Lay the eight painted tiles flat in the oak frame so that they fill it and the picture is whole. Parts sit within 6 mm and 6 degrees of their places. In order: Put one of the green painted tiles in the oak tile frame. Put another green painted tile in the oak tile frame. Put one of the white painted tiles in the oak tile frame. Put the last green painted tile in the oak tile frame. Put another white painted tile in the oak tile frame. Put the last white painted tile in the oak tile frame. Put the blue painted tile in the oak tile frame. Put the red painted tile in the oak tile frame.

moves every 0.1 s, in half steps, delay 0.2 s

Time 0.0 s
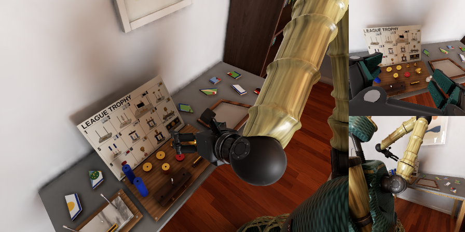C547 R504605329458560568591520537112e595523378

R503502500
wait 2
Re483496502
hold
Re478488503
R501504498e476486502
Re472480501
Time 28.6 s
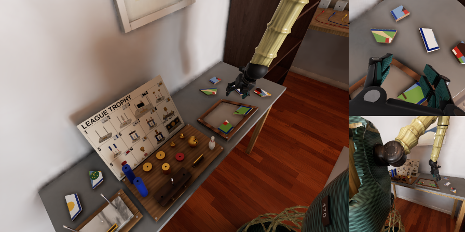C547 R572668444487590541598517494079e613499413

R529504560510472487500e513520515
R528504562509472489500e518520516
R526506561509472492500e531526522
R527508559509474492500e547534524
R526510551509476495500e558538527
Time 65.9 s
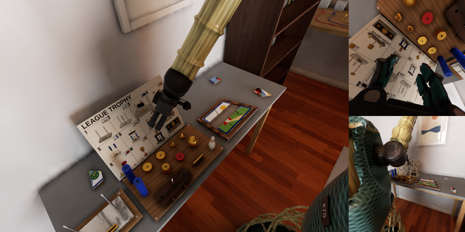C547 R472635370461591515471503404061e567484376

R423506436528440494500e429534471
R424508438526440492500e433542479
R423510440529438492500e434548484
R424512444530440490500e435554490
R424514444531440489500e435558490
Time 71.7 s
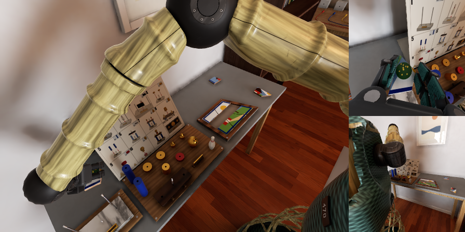C547 R421642326501584555600501496049e513521332

R601480563498572499500e522486557
R599482564500572497500e523488561
R598484563500572497500e527488566
R598486563500570497500e530490572
R597488565500570497500
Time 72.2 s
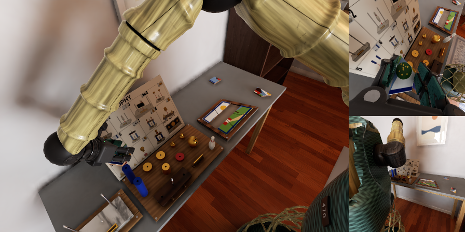C547 R444636340531584544581501442049e520514344

R594490565498568499500
R593492567500566500500
R591492565500566500500e550490579
R589494564500566500500e555494583
R587496565498564499500
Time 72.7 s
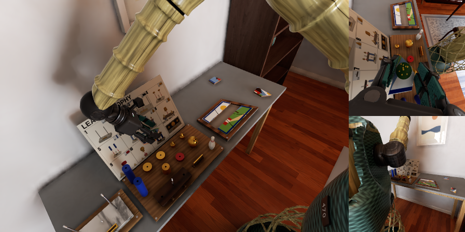C547 R472633358552584515526501404049e536504366

R587498565498564499500
R585498561500562500500
R585500561500562500500
R580502560500562500500e573500569
R580502560500562500500e577502567
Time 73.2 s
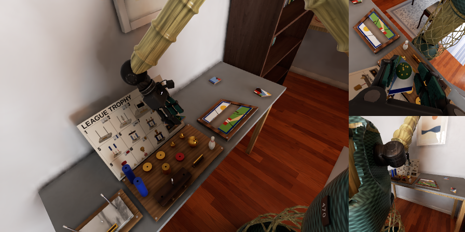C547 R494632375551584483468500405049e556499385

R580504560498560499500e580500560
R578504556500560500500e580502554
R577506557500562500500
R576508556500562500500
R576512556500562500500
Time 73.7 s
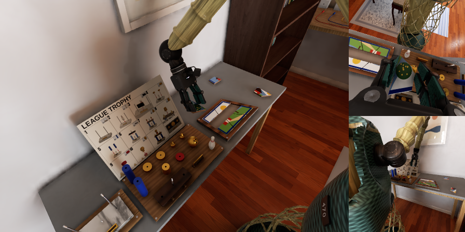C547 R515633391533584457421500438049e582496401

R576514556501562498500
R575516553501562498500
R575520553500564500500
R575526553502564501500e586512526
R575534553502564501500e583516524
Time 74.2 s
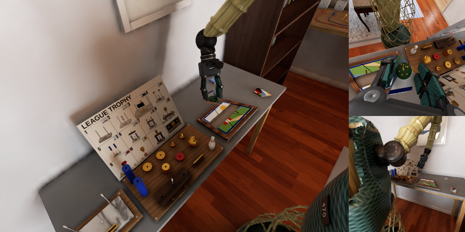C547 R535637406504584445400500492049e609495409

R573540549500564500500e572518521
R570550547501564498500e566526523
R569564545501562498500e561538529
R563582539503552500500
R550594531502538501500
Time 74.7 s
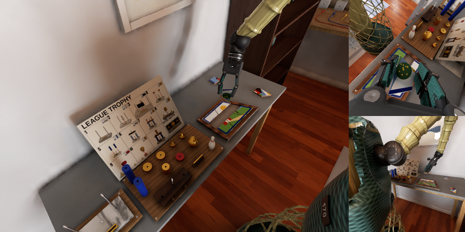C547 R554648419472584453414500551049e633500415

R532592520500524500500
R518580509
R509556502503502500500
R503532500
R502514497
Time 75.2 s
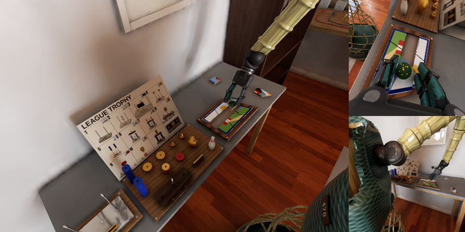C547 R563670426461583461429501571049e640514424

hold
hold
hold
R500502497
R500506497
R500510497
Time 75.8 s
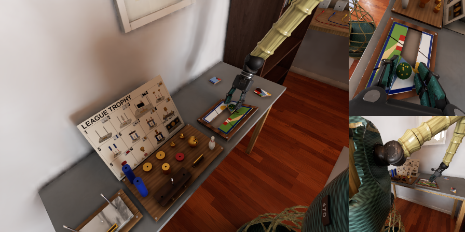C547 R564674426461584462429500571049e640518427

R500510497
R500510497498500499500
R501510498
R501508498
R503506500
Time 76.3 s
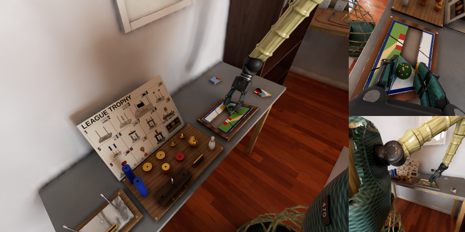C547 R563677425462584461429501571049e638521428

R503504500
R501504498
hold
R501500498
hold
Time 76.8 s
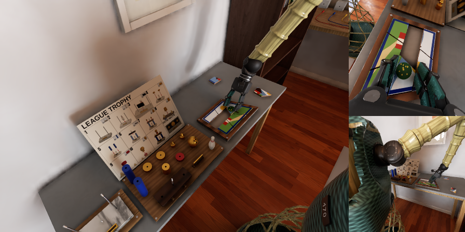C547 R563678426462584461429501571049e638521428

hold
hold
hold
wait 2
R504500498502500501510
R504500498502500501508
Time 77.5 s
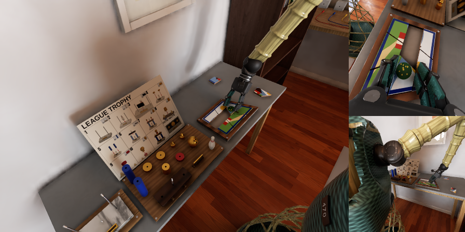C547 R563678426462584461429501571049e638521428

hold
hold
R501498498
R500488500
R499478507503500500500
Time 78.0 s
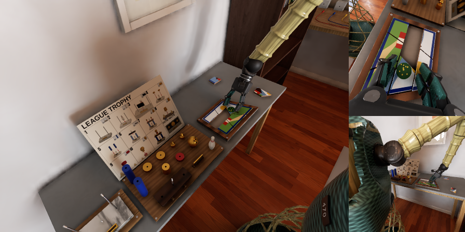C547 R563678426462584461429500571058e639521428

R498470526520490498500
R495468542538478497500
R492472549552464495500
R492482552560454491503
R493488555561448489500
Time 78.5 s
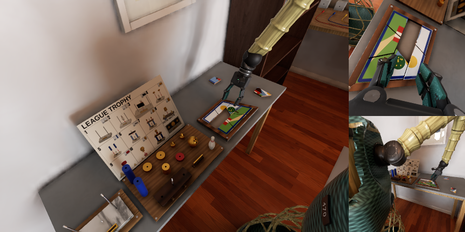C547 R562671434468592477419486558058e631509422

R493490555560444488505
R494492554554440486500
R493494555549436482504
R493496555545434481500
R493498555539432479504
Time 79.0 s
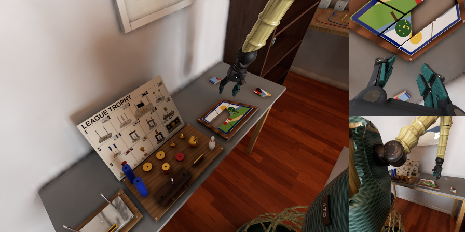C547 R561669450480597513402481498069e603499411

R494500556534430476500
R493500558528430474505
R493502558525430471500
R494502556520428470504
R493502555514428465500
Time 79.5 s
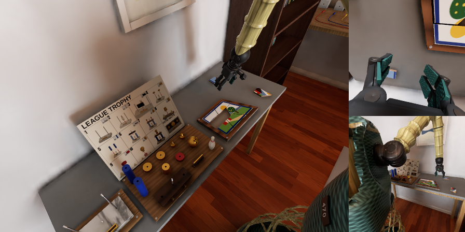C547 R558668464486595529419506441078e586500406

R494502556511430463500
R496504555508434461503
R497506553504434455504
R495506552501436453500e524544544
R497506553498438450500e526552548
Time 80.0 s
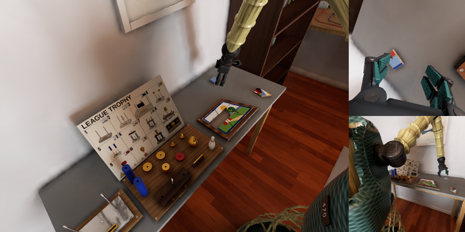C547 R557669479497595532479531407086e580505408

R498508552495442448500e509560545
R496510548492448445500e483566535
R494510541491456450500e463568525
R497512533490464454500
R499512527493474464500
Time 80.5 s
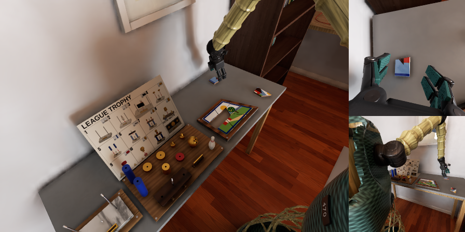C547 R555672495528591532548516413086e583520420

R500512520495482474500
R499512512498490486500
R499510504499496494500
hold
hold
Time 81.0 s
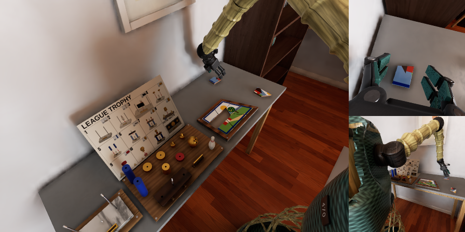C547 R555675500542585532562500421086e576529421

hold
R502508497502502501496
R502516497502502501482
R502522497
R501522496500500500496
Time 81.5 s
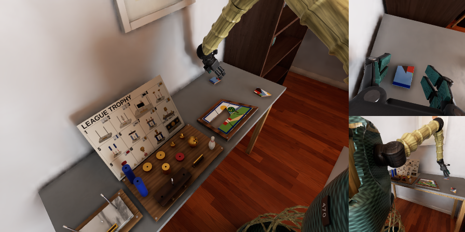C547 R555677500542585532561500421069e575530421

R501520496
R501516498
R501512498
R501508498
hold
